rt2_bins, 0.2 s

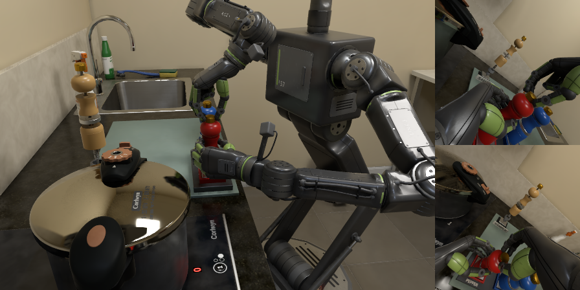R 430 109 198, 2 -3 -100, 92 -39 3, 18, tips 15 28 125, 24 62 125, 6 60 125, -10 43 56, -22 42 51. L 431 118 127, -26 -96 -8, -97 26 -1, 27, tips 16 -24 124, 21 -66 125, 4 -66 125, -13 -71 122, -27 -64 110. Base. Camera 747 791 487, -40 -80 -44, -89 45 0

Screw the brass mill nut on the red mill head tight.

0 127 128 127 128 132 206 181 128 123 128 128 132 128 128 134 128 128 127 129 128 128 129 128 128 128 128 128 128 224 128 128 128 128 128 128 128 128 128 128 128 128 128 128 128 128 128 128
